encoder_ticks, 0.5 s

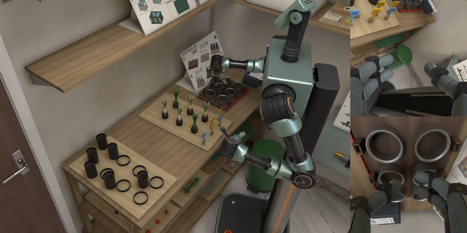R joints -6 41 97 19 -97 24, 369 -531 132, -10 -37 -92, 94 -34 4, 19, tips 0 -19 145, 12 17 147, -12 17 147. L joints -35 6 138 64 -97 55, 207 51 254, -8 -84 -53, -73 -31 60, 44, tips 0 31 145, 12 -30 147, -12 -30 147. Torso joints 849. Base. Camera 198 1221 1409, 19 -72 -67, -97 -26 0
1984,2512,3149,2264,946,2319,19,0,-19,145,12,17,147,-12,17,147,1647,2119,3614,2773,946,2679,44,0,31,145,12,-30,147,-12,-30,147,849,0,0,2048

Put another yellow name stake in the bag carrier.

1916,2369,3327,2196,867,2371,19,0,-19,145,12,17,147,-12,17,147,1646,2119,3615,2774,947,2678,45,0,31,146,12,-31,147,-12,-31,147,849,0,0,2048
